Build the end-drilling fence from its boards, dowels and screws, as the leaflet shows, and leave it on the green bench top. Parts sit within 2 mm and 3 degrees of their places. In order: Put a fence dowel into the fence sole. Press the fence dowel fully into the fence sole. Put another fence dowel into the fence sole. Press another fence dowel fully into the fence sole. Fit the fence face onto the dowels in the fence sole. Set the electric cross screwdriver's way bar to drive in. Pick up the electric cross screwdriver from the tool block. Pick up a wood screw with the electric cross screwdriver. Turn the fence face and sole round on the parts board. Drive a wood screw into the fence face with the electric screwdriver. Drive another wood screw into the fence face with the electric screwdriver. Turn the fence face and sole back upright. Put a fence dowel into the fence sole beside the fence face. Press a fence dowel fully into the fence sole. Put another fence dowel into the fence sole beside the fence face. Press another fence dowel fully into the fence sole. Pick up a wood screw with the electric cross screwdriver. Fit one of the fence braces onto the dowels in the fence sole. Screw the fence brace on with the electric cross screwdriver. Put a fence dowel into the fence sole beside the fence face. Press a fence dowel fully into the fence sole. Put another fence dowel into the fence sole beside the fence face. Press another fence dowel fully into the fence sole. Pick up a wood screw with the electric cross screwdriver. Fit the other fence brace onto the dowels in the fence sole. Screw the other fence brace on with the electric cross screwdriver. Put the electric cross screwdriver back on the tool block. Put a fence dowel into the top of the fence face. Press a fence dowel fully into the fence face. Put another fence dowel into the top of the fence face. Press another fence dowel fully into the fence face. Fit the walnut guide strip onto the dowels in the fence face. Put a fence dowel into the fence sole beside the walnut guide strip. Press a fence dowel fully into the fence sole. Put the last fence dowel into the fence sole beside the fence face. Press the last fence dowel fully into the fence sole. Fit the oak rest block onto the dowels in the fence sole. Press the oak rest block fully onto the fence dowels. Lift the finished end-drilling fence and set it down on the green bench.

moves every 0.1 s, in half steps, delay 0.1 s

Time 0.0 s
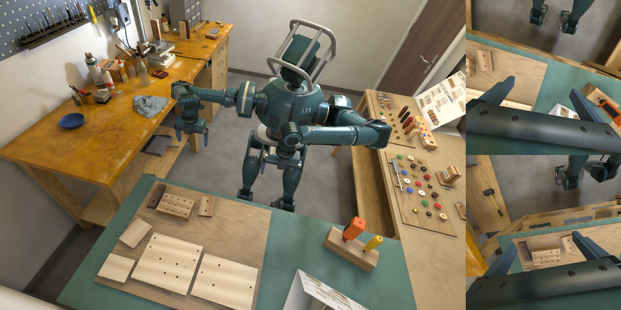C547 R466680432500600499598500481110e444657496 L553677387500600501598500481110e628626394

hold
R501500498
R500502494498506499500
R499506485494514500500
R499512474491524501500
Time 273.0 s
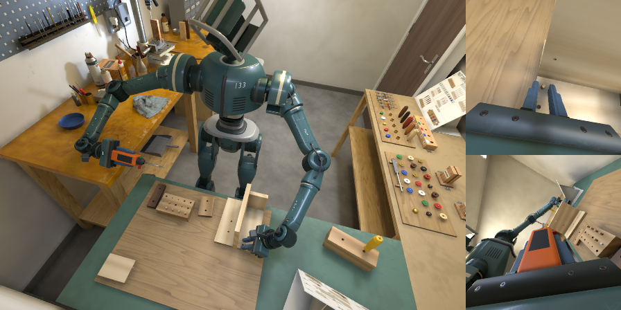C547 R410675400597500474483576437042e374654484 L523736341440578516524499597020e589662393

L494482500494500481500
L494476498494500472500
L494478493493500467500
L493488489491500467500
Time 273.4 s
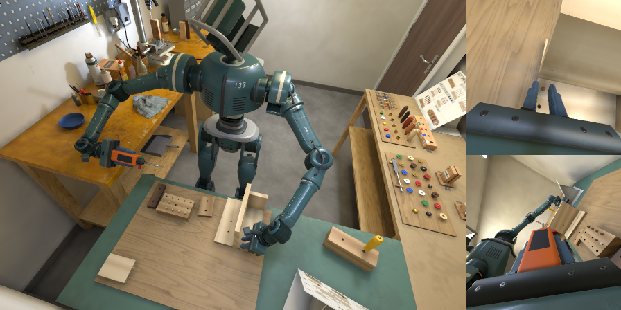C547 R410675400597500474483576437042e374654484 L522732340451586513524500597020e590657391

L495500485492500469500
L497510486494500476500
L497518490497500486500
L500524496
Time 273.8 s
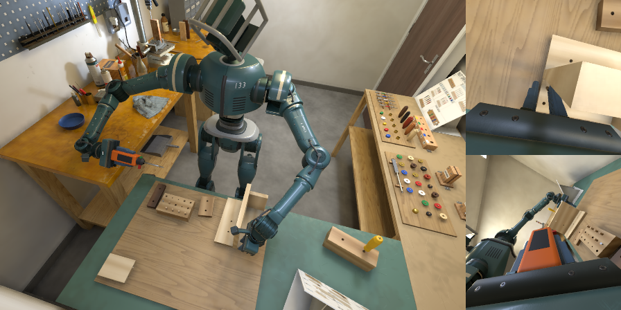C547 R410675400597500474483576437042e374654484 L521732338471595508524500597020e583653387

L500526500
L501532503
R501500496502500501500 L501532503
L501530503
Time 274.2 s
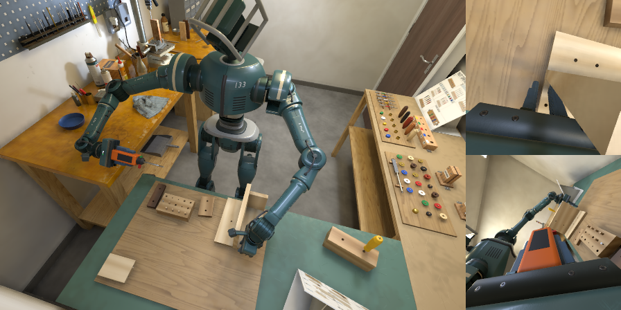C547 R410675400597500474483576437042e374653484 L521734337473596507524500597021e581654386

hold
R499500497 L501528503
hold
L501526503498500499500
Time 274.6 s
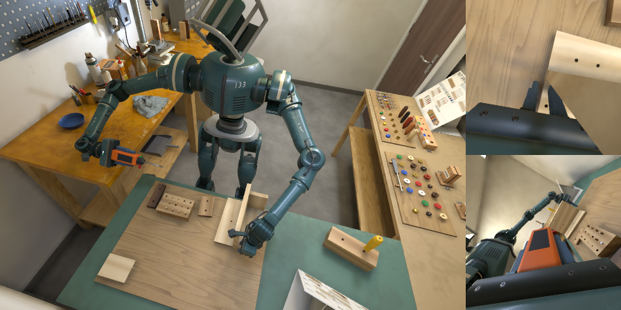C547 R410675400597500474483576437042e374653484 L521735337473596507524499597021e580654386

hold
hold
L501514503
L503500503
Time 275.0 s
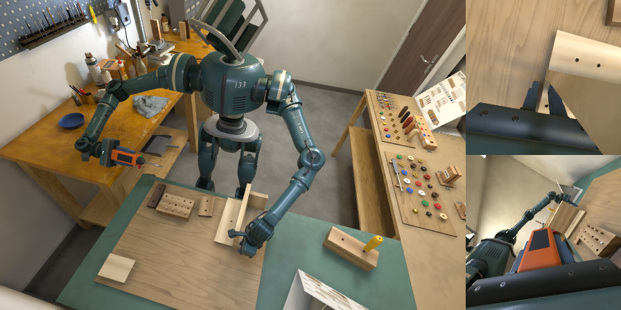C547 R410675400597500474483576437042e374653484 L521735337474596507524499597020e580654386

L506474502
L513446499
L533428493
L555428491
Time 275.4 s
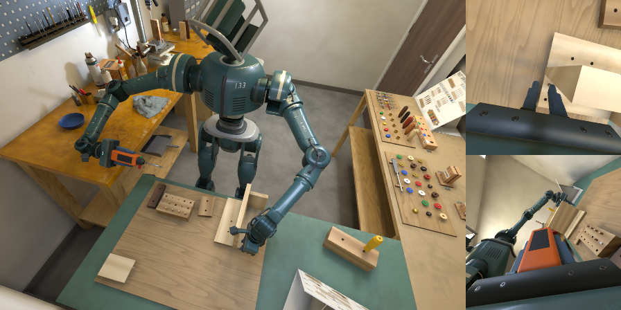C547 R410675400597500474483576438042e374653484 L523727337474596507524500597020e584651386

L571424488501500503500
L572420491
L562412500501500503500
L544408514500500504500
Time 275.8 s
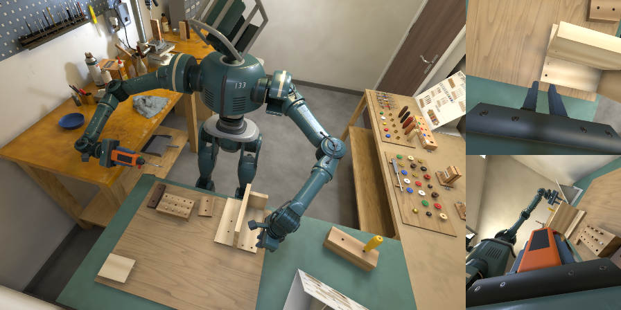C547 R410675400597500474483576438042e374653485 L537710334473596507524500597020e595643389

L512414530502502505500
L479424543502502507500e527470514
L446446552502500507500e509476504
L422466558502500507500
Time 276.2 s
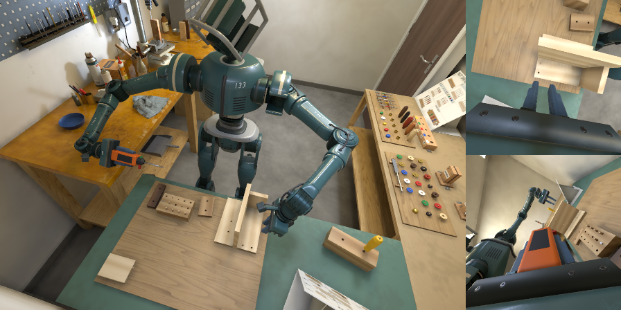C547 R410675400597500474483576438042e374653484 L538693341468595507525501597020e604636394

L405488558502502505500
L400500554502502505500
L400510550502500505500
L401516548500500504500
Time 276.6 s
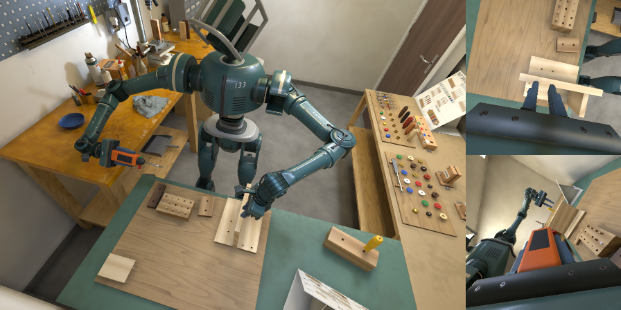C547 R410675400597500474483576438042e374653484 L518690354465593509525500597020e601635391

L399524547500500504500e448512474
L399528545500500504500e442512474
L401532542500500504500e433516474
L401534542e426522476
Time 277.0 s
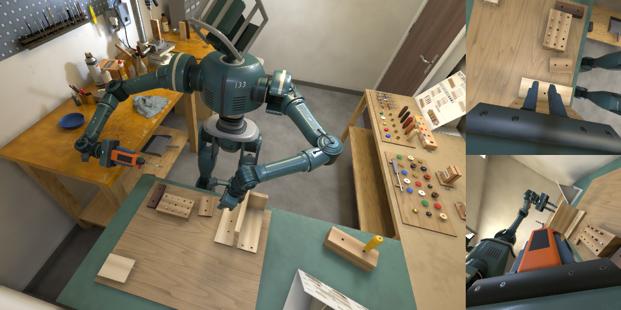C547 R410675400597500474483576438042e374653484 L496696364462592510525500597020e589638386

L402536540500500504500e422520479
L402540538
L403542536
L404546534499500502500
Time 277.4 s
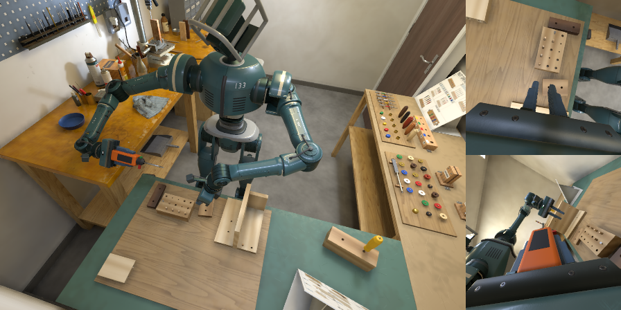C547 R410675400597500474483576438042e374654485 L475704373461591510525500597020e572642381

L404548532
L407550531499500502500
L408552529
L414554525499500502500
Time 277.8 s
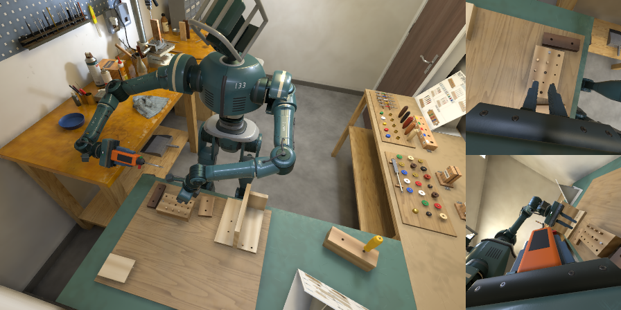C547 R410675400597500474483576438042e374653485 L454714380460591510525500597020e552649382

L433542519
L456528513
L479514505499500502500
hold
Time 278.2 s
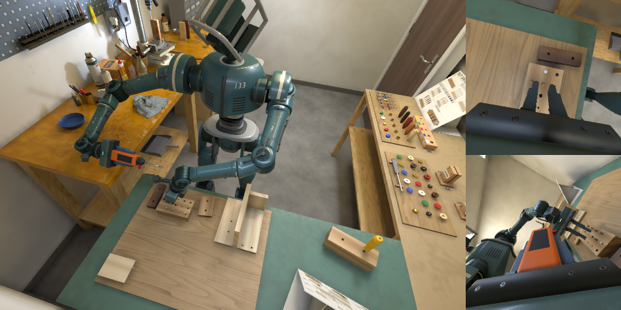C547 R410675400597500474483576438042e374653485 L441722384459591511525500597020e537655387

hold
hold
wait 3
L499506502
L499514502
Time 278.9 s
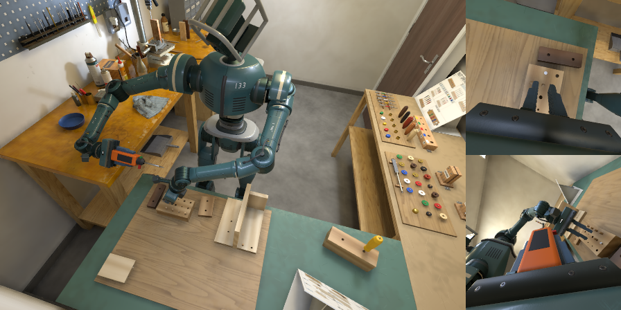C547 R410675400597500474483576438042e374654485 L441723384459591510525500597020e536655387

L500522504
L500526504
L499526504
L500522500
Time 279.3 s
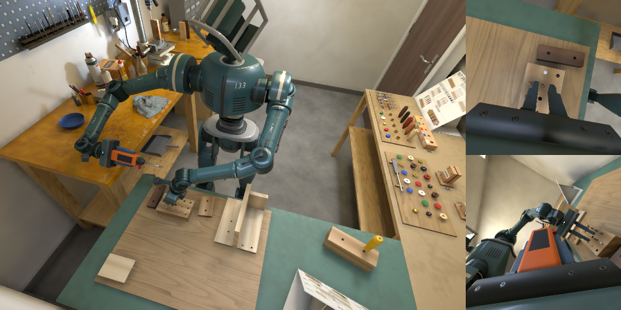C547 R410675400597500474483576438042e374654485 L441727385459591510525500597020e536657388

L500516500
L502512501
hold
hold
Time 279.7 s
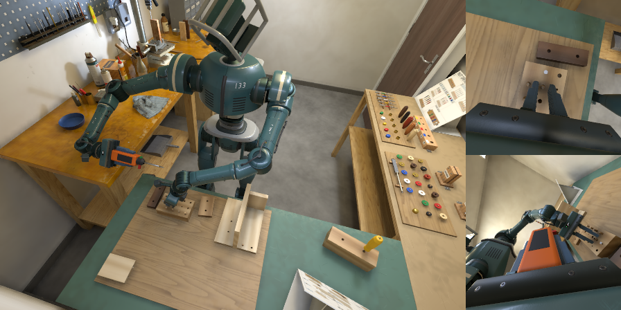C547 R410675400597500474483576438042e374654485 L441731385459591510525500597020e535659389

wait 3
L498498499
hold
L498500499
hold
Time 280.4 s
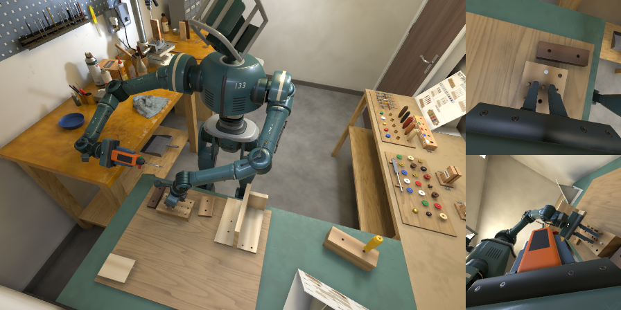C547 R410675400597500474483576438042e374654485 L440731385459591510525500597020e535659389

hold
L499500502503500499480
hold
L500500500500500500500
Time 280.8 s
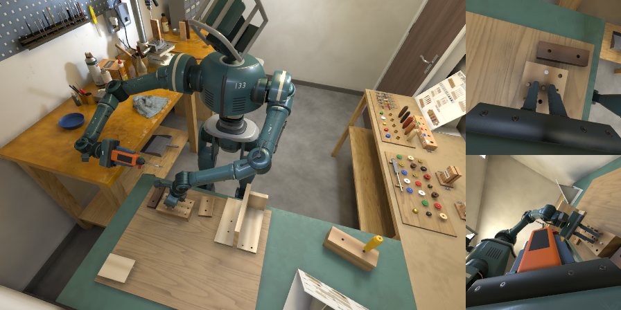C547 R410675400597500474483576438042e374654485 L440731385459591511525499597015e534660389

hold
hold
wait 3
L502488501
L502474501
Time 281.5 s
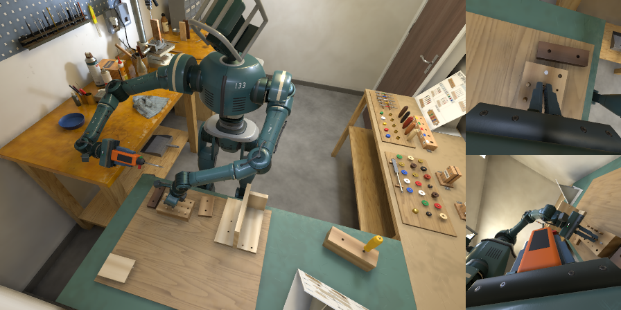C547 R410675400597500474483576438042e374654485 L440731385459591511525500597006e534660389

L500448500
L501426498
L503404497
L508392497500498500500
